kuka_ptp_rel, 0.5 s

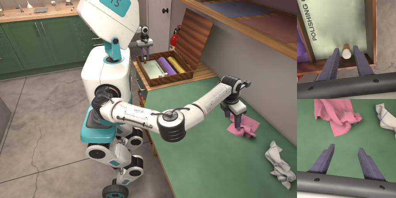R joints 105 38 -97 76 -87 75 -157, 638 -218 159, 35 11 -93, 28 -96 0, 63. L joints 80 114 -83 101 93 -87 -87, 228 620 52, 0 0 -100, -96 -28 0, 37. Torso joints 279. Base. Camera 215 -790 812, 2 75 -66, 100 -4 -1

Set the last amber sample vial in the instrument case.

L: PTP_REL {A1 -0.29, A2 -0.08, A3 -1.02, A4 -0.02, A5 -0.14, A6 1.28, A7 0.00}
L: GRIP(32.9)
